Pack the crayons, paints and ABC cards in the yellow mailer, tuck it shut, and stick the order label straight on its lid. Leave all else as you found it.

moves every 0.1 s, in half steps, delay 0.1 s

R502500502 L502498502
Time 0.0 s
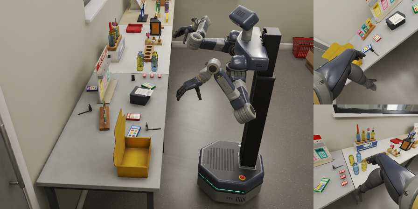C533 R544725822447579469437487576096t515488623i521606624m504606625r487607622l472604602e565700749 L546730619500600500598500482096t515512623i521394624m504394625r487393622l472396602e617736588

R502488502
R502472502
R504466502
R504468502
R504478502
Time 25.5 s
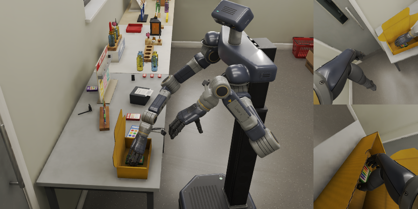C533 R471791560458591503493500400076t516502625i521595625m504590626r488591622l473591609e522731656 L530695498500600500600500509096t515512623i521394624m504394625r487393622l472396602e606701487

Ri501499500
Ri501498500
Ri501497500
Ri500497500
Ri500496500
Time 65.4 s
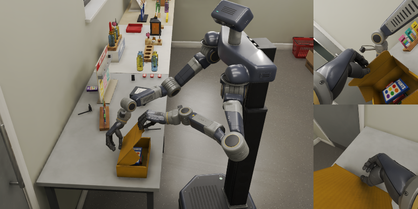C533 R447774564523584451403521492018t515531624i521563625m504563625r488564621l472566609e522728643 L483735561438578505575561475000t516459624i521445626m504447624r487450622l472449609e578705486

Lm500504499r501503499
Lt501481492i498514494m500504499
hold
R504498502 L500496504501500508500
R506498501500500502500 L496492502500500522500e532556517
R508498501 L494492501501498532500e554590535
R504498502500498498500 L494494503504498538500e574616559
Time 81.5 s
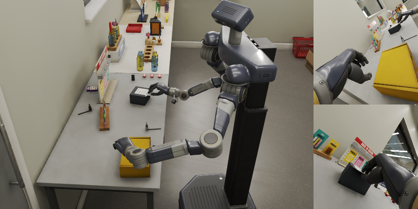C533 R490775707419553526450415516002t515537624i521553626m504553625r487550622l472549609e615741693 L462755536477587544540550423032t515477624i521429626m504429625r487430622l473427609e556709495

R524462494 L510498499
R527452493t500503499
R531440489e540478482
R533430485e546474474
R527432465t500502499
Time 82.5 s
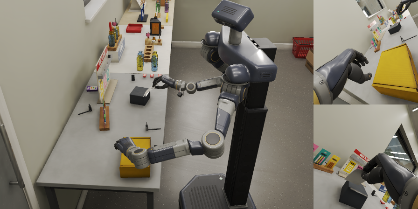C533 R496752686420554526449416515000t515539624i521551625m504553625r487549621l472549609e628737676 L463754536477587544541550424032t515477624i521429626m504429625r487430622l473427609e558709494

R469500388500496500500
R469500390500494498500
R471500390500494498500t499503499i500498499
R473500388498494500500
R477498388498494498500m500499499e435532490
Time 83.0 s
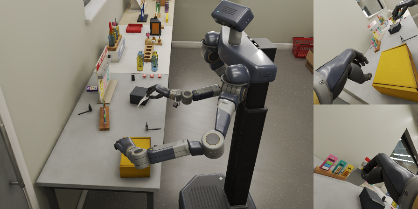C533 R487751655419554523448416514000t515539624i521551626m504553625r487549621l472549609e616747667 L463754536477587544541550424032t515477624i521429626m504429625r487430622l473427609e558709494

R479496387500492498500
R481496387500492498500
R483496387500490498500
R487496389500488498500
R489494389498488498500
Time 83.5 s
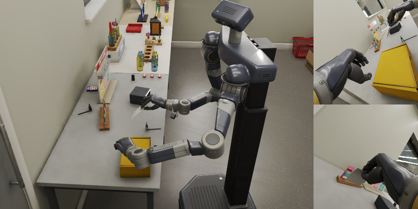C533 R481751623418555518446417510000t515539624i521551625m504553625r487549621l472549609e594756666 L463754536477587544541550424032t515477624i521429626m504429625r487430622l473427609e558709494

R491494386498488496500
R491496386500488496500
R491496388500488498500
R489498389500488498500
R488500391500490496500
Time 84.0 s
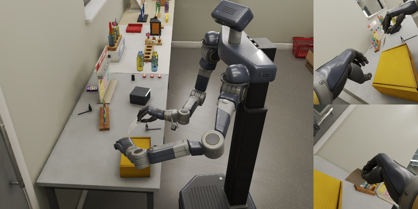C533 R477750588418557508443418504000t515539624i521551625m504553625r487549621l472549609e556754656 L463755536477587544541550424032t515477624i521429626m504429625r487430622l473427609e558709494

R488500397498490496500
R490500413498490498500
R491502431
R493502450500496498500
R497500468500496498500
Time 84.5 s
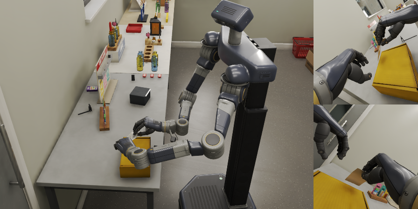C533 R473751563419559502441419500000t515539624i521551625m504553625r487549621l472549609e545745639 L463755536477587544541550424032t515477624i521429626m504429625r487430622l473427609e558709494

R499500486
hold
R502498502
hold
hold
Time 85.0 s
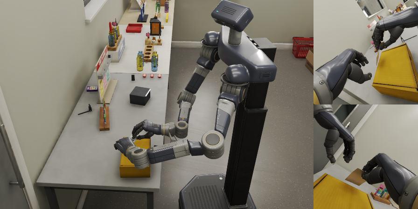C533 R473751559420559501441420500000t515539624i521551625m504553625r487549621l472549609e544745637 L463754536477587544541550424032t515477624i521429626m504429625r487430622l473427609e558709494

hold
R500498504
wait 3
R504510504500498500500 L494502517
R509524505500496498500 L483506534
R513528505500498496500 L484510546
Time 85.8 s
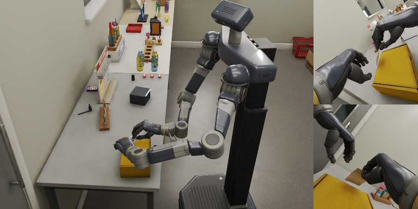C533 R473752559420559500441420499000t515539624i521551625m504553625r487549621l472549609e544745638 L463755537477587544541550424032t515477624i521429626m504429625r487430622l473427609e557709494

R518526504 L491512551
R524524502500500496500 L497514553
R524522502 L501516550
R522522502500500498500 L503520550
R518522502500498498500 L503524550
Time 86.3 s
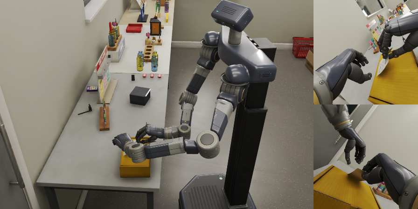C533 R478761560422562499438422499000t515539624i521551625m504553625r487549621l472549609e548747639 L460759551477587544541550424032t515477624i521429626m504429625r487430622l473427609e554713498

R516522502500500496500 L502526546
R514522503500500496500 L502528544
R512518503 L501526536
R510514503500500498500 L500520526
R506508501 L502516516
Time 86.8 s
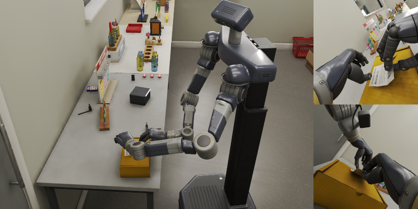C533 R482767560423564499436423498000t515539624i521551625m504553625r487549621l472549609e549748639 L460767562477587544541550424032t515477624i521429626m504429625r487430622l473427609e552717502

L503514506
L502512502
L502508502
L502506502
hold
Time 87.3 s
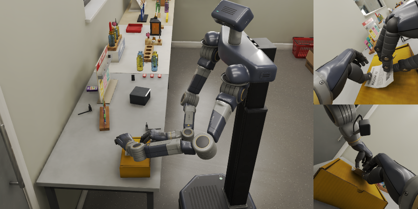C533 R482767560424565499435424499000t515539624i521551625m504552624r487549621l472549609e549748639 L460770563476587544541550424030t515475624i521429626m504429625r487430622l473427609e551719503

L502504504t500503501
hold
Rt500502500 Lt499504501
R500496502t500501500i500499500 Lt499505501
R498494502t500499500i500501500m500501500r500501500l500501500
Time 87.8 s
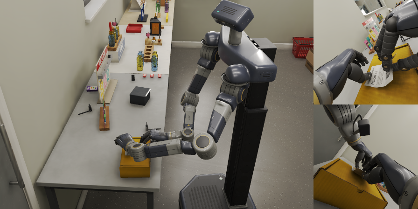C533 R482767560424565499435424499000t515539624i521551625m504552624r487549621l472549609e549748639 L460770563477587544541550424029t515474624i521429626m504429625r487430622l473427609e551719503

R496494502t500498500i500502500m500503500r500503500l500503500 Lt499506501
R496494502t500496500i500504500m500504500r500504500l500504500
R496494502t500495500i500505500m500505500r500505500l499505500 Lt500507501
R496494502t500486500i500515500m500513501r500517501l499519501
R498494502t500475499i500520500m500520501r500525501l499524500 Lt500508501
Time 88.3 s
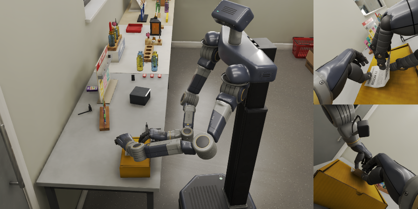C533 R481766560424565499435424499005t515535624i521555625m504556624r487552621l472552609e549748639 L460770563477587544541550424030t515474624i521429626m504429625r487430622l473427609e551719503

R498494502t501468498i500524500m500522501l501526500
R498494502t501472497m500516500r501512500
R504492500t500480497r500509499l501509499 Lt499508501
R508492499t501489498l501504499
R508494501t499506502 Lt497508501
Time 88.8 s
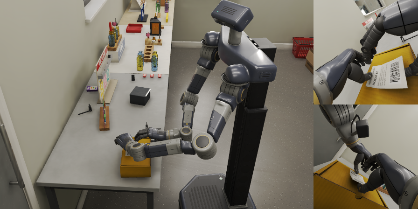C533 R481765560423564499436423499070t516497621i521582625m504582625r487580622l472583610e549747639 L460770563477587544541550424031t517476624i521429626m504429625r487430622l473427609e551719503

R508494503t499514503
R508494503t499514503 Lt497509501
R510496503
R512496501 Lt496509500
R514494501
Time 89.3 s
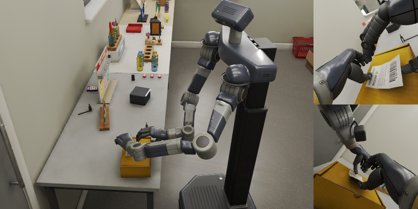C533 R483763560424565499435424499057t515510625i521582625m504582625r487583621l473584609e549748640 L460770564477587544541550424031t516476624i521429626m504429625r487430622l473427609e551719503

R514494501 Lt496509500
R516494502
R518494502 Lt496509501
R528494503
R537494511
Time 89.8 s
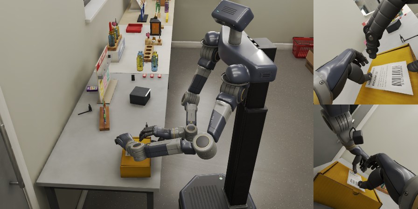C533 R487762560424565499435424499056t515511625i521582625m504582625r487583621l473584609e550749640 L460770564477587544541550424032t516476624i521429626m504429625r487430622l473427609e551719503

R535486535
R530478559 Lt495509502
R526472578500500498500
R520466584499500494500 Lt495509501
R514458587501502486500
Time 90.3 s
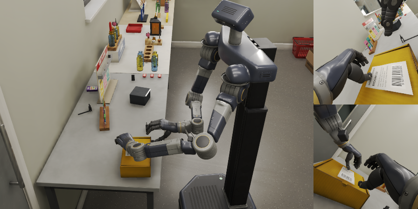C533 R496757574425566498434425498056t515511625i521582625m504582625r487583621l473584609e562755655 L460770564477586545541550424032t515476625i521429626m504429625r487430622l473427609e551719503

R510454587500502480500 Lt495509500
R507456578500502476500
R502460566502502476500
R501470548500502482500
R501482532501502488500
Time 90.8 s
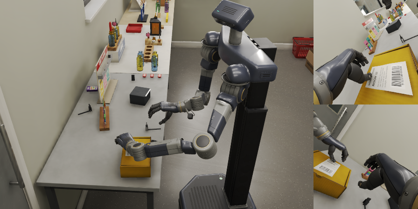C533 R499747593438578500422438499056t515511625i521582625m504582625r487583621l473584609e572757662 L460770564477587544541550424032t515477624i521429626m504429625r487430622l473427609e551719503

R502490516501500494500
R500496504500500498500 Lt495510501
hold
hold
hold
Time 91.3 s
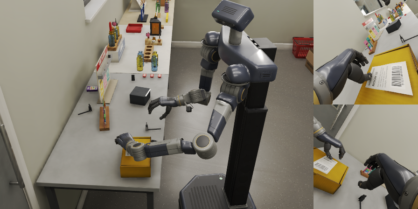C533 R499744597443582500418443499056t515511625i521582625m504582625r487583621l473584609e572757662 L460770564477587544541550424032t515477625i521429626m504429625r487430622l473427609e551719503

hold
hold
R500502500 Lt496510500
hold
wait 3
L512490499
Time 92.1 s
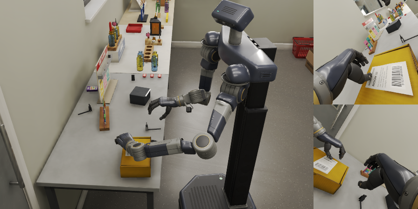C533 R499744597443582500418443499056t515511625i521582625m504582625r487583621l473584609e572757662 L460770564477587544541550424032t515477624i521429626m504429625r487430622l473427609e551719503

L526478500
L530496501t499504501
L526520502t502494500
L516520502500502500500t503491500
L511512505t506494500
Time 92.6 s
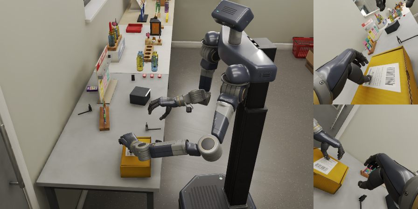C533 R499744597443582500418443499056t515511625i521582625m504582625r487583621l473584609e572757662 L465770563476587544541550424034t510479624i521429626m504429625r487430622l473427609e556719500

L513492507t506499500
L523478506t505501501
L526492502t502501500
L526520502t499501500
R502498502 L516520502
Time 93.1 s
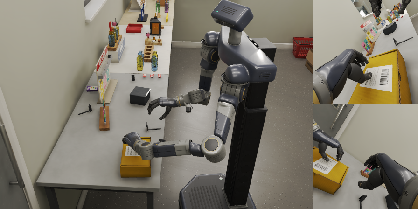C533 R499744597443582500418443499056t515511625i521582625m504582625r487583621l473584609e572757662 L471770564477587544540550423031t516476624i521429626m504429625r487430622l473427609e561720498

L506504501
L512488503t500504501
L522476502
L526492502
L526518502
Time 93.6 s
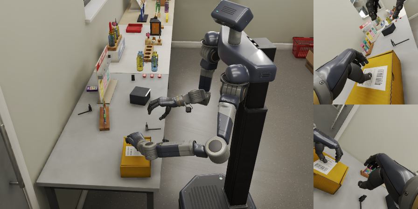C533 R499744597443582500418443499056t515511625i521582625m504582625r487583621l473584609e572757662 L474768563477587544540550423032t515477625i521429626m504429625r487430622l473427609e564719496

L516522502
L506506501t500501500
L513488505
L522476504
L526494502
